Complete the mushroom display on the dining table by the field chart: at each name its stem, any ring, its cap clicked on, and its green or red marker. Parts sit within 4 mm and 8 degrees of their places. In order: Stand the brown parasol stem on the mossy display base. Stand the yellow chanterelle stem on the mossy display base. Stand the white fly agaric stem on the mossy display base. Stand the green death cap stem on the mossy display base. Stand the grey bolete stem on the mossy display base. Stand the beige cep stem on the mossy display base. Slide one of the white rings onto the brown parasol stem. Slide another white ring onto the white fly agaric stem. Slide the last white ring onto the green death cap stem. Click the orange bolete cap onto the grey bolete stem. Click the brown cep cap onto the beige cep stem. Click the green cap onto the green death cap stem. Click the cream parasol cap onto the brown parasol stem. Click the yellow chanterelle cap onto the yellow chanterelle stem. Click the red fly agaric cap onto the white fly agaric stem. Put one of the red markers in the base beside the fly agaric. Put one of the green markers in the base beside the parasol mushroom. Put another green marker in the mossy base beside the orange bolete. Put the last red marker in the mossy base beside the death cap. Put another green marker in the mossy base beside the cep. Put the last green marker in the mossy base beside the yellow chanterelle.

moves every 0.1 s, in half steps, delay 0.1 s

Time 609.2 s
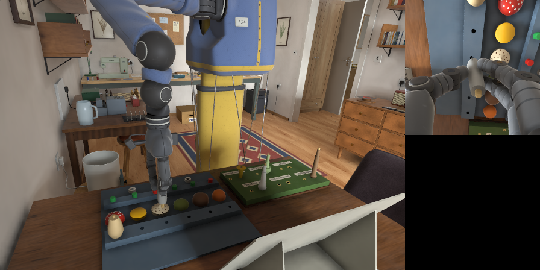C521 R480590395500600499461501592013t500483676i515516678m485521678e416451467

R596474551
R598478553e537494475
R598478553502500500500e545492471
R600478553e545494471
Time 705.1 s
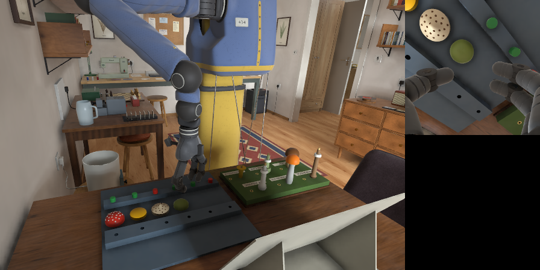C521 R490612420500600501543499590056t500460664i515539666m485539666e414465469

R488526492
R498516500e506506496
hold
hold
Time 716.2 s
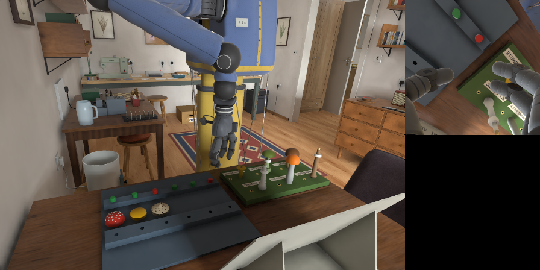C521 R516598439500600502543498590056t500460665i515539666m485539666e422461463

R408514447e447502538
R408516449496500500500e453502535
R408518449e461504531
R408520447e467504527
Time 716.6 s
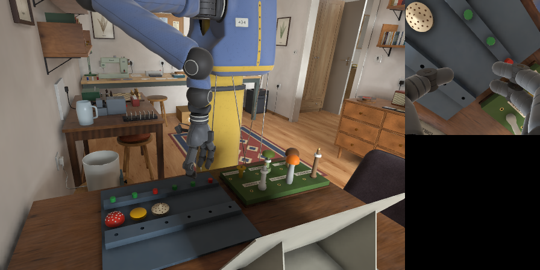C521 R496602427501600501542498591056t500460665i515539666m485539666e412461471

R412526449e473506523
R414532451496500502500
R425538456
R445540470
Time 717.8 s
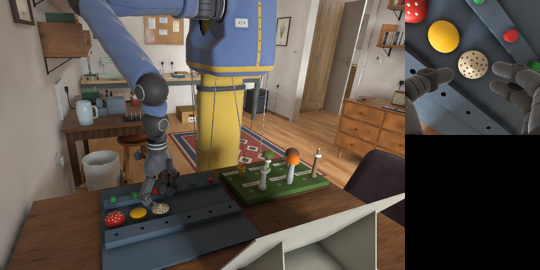C521 R470617412500600500543500590056t500460665i515539666m485539666e408466474

R500510504
R500520506
R500530506e516514490
R500534502e518516487
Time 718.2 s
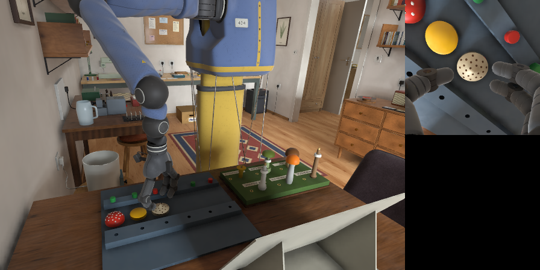C521 R470621412500600500542500591056t500460665i515539666m485539666e409468473

R500528502e516518490
R502518504e510516494
Re506506496
R500498504
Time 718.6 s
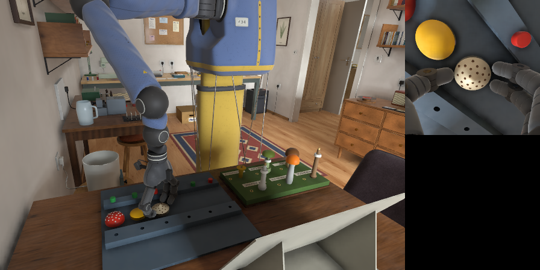C521 R470627412500600500542500591056t500460665i515539666m485539666e411470472

hold
hold
hold
R502498502i500499499m500499499
R502500502t500505494i500495494m500495494
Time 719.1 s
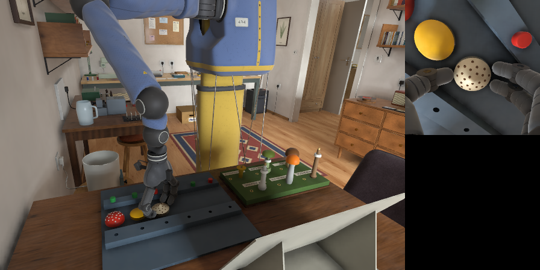C521 R470627412500600500543500591056t500460665i515538666m485539666e411470472

R502502500m500495494
R502504500i500496495m500496495
R502502502i500496498m500496498
R502502504t500497504i500501500m500501500
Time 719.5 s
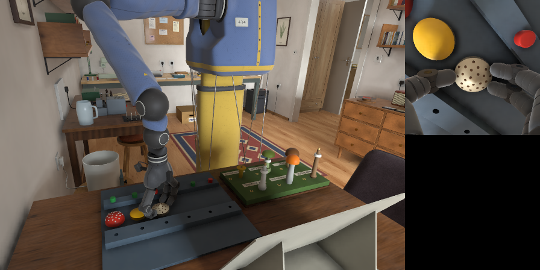C521 R470628412500600500543500591047t500464659i515534660m485533660e412470471

Rt500501504i500499500m500499500
R500500502t500504503i500498500m500498500
Rt500503501i500499500m500499500
Rt500504497i500496499m500497499
R500500504
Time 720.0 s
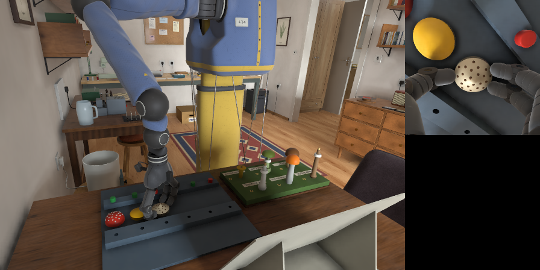C521 R470628412500600500543500591048t500464662i515534661m485534660e412470471

R500490504
R504474504t500504498
R514454508
R530442513t500505498i500495499m500496499
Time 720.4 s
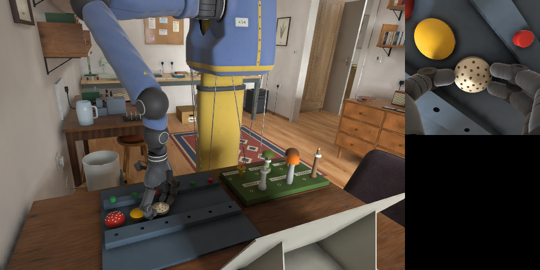C521 R471625412500600500543500590048t500464660i515534660m485534660e410468473

R557436520e504478494
R577440528t500506498i500494498m500495499e518482483
R589448531e529488475
R595456535t500507498m500494499e539492469
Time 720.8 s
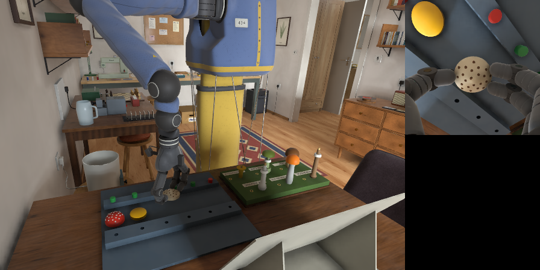C521 R483613417500600499543501590047t500464660i515534661m485533660e412464470

R595464537t500508497i500493498m500493498e541498469
R597466537e545496467
R597468537e551498464
R599468537e553500464
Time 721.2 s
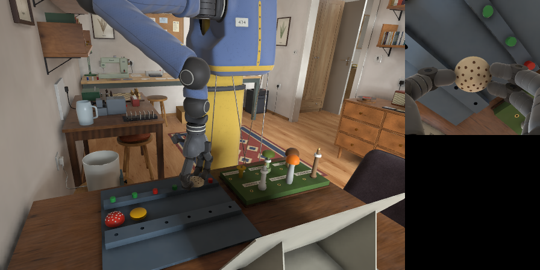C521 R504606424500600499543501590047t500465659i515534661m485533661e422463463

R599470537e561500462
R597472537e561502464
R597470537e567500464
R597470537e571496464
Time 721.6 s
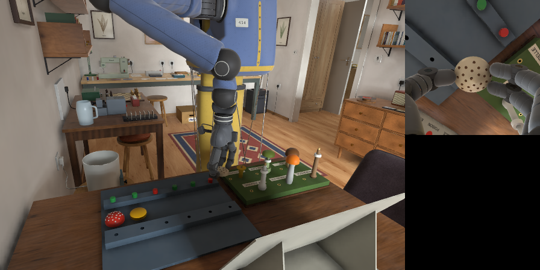C521 R525600431500600499543501590047t500465659i515534661m485533661e435462455

R599470537
R597472537
R597470537
R597470537e581496472
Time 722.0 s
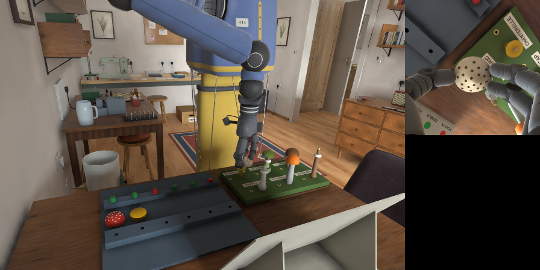C521 R547594439500600499543501590047t500465659i515534661m485533661e452461448

R597472537e585492471
R599472537e585496475
R597472537502500500500e585500479
R597466533e591488481
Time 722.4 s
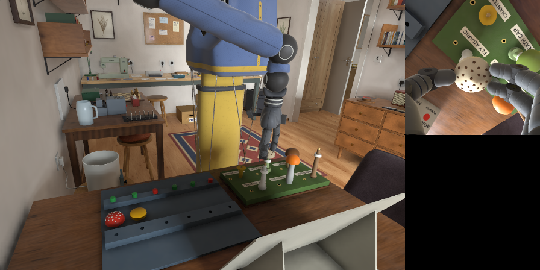C521 R568588447500600499543500590047t500465659i515534661m485533661e471459442

R595474537
R597470537
R599470537
R599476537
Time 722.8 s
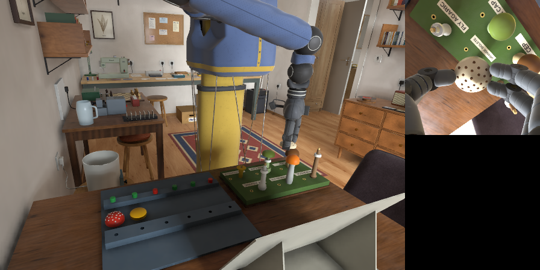C521 R589582454500600500543500590047t500465659i515534661m485533661e492458439

R601480537e608476497
R599488537
R591500533
R575514530
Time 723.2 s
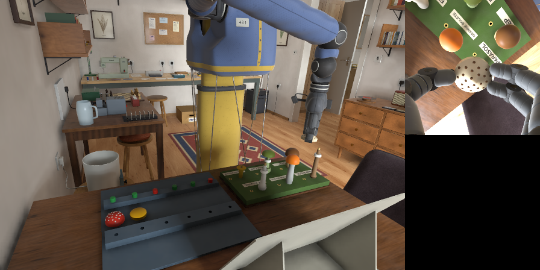C521 R611579461500600500543500590047t500465659i515534661m485533661e514456440

R549526519e562502506
R524534511
R508528506
R502520504
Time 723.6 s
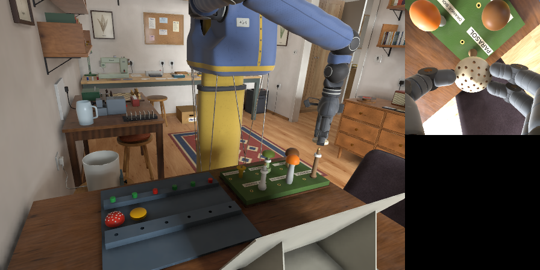C521 R620586465500600500543500590047t500465659i515534661m485533661e523458441

hold
hold
hold
R500500502502500498500
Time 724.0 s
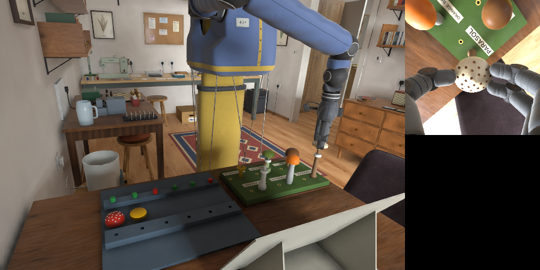C521 R620588465501600500543500590047t500465659i515534661m485533661e523459441

R502502502508500494500
R502506500510500494500
R500506500
R502506502502500498500
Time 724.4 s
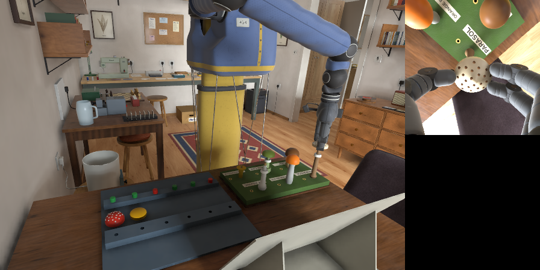C521 R620589465504600505543494590047t500465659i515534661m485533661e519462441

R502506504
R500506504
R500506504
R500510504
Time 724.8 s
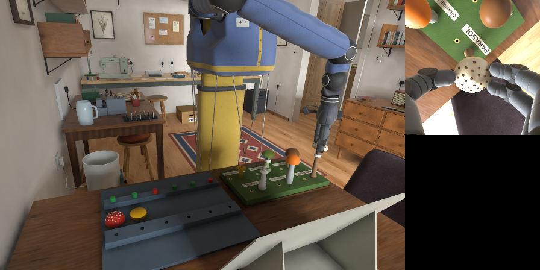C521 R620590465504600505543493590046t500465659i515534661m485533661e519463441

R500512502i500492497m500492497
R502498502
R502492502
hold
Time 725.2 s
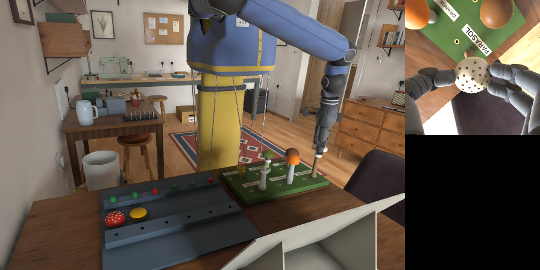C521 R621591464505600506543493590046t500465658i515534661m485534661e519463441

hold
R500496504
hold
hold
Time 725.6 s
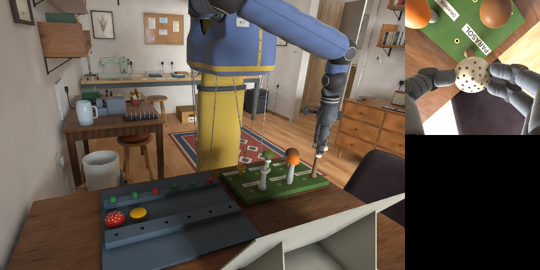C521 R620591465504600505543493590046t500465658i515534661m485534661e518463441

R500494502
R500492504
R500492504
hold
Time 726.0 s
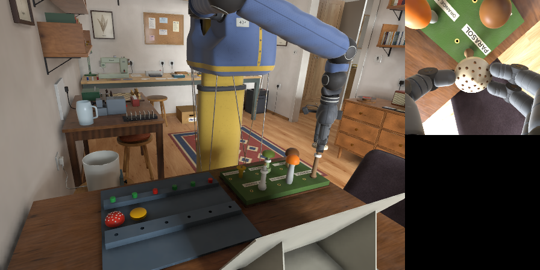C521 R620590465504600505542493590046t500465658i515534661m485534661e518462441

hold
R502498502
R502498502502500500500
R500498500508500498500
R500500500512500494500
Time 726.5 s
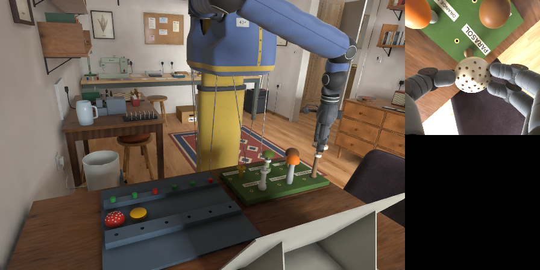C521 R620590465505600507542492590046t500465658i515534661m485534661e517463440

hold
R500500502504502498500
R502500504
R502502502500500500500
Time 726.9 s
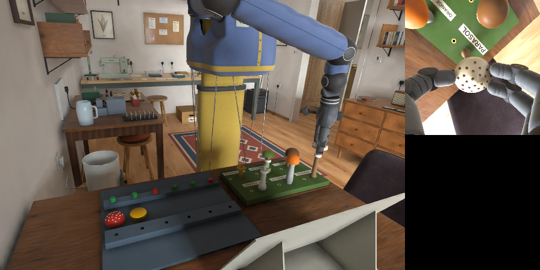C521 R620590465507599512543486589046t500465658i515534661m485534661e514465440

R502502502
hold
R500502502
R500502502
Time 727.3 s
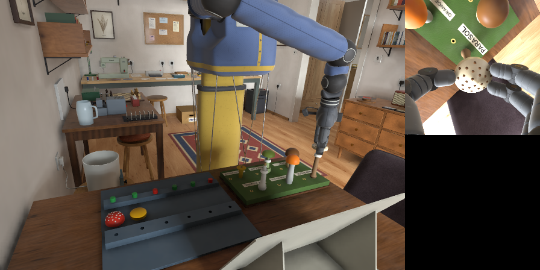C521 R620591465507599512543486589046t500465658i515534661m485534661e514465440

R500504504
R500506504
R500510502
R500510502
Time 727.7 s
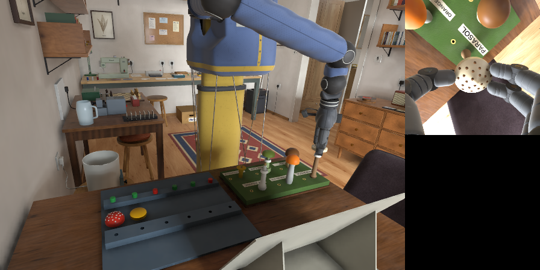C521 R620592465507599512543486589046t500465658i515534661m485534661e514466440

hold
R500498502
hold
hold
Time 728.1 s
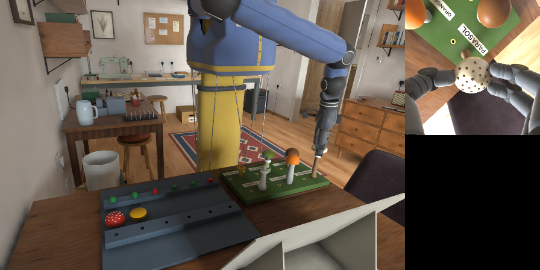C521 R620593464508599512543486589046t500465658i515534661m485534661e514466440

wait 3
Rt500505500i500493498m500493498
Rt500502500i500497499m500497499
Rt500500501i500501501m500501500
Rt500499502i500502504m500502501
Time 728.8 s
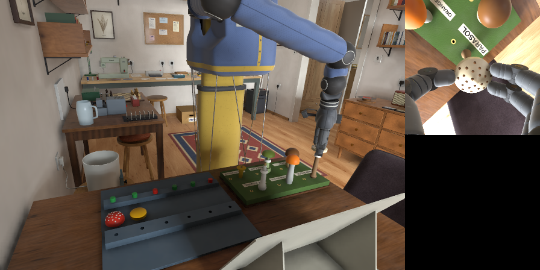C521 R620593464507599512543486589047t500465659i515534661m485534661e514466440

Rt500496506m500504504
Ri500502504
Rt500496504i500502503
Rt500501499i500501502m500501502
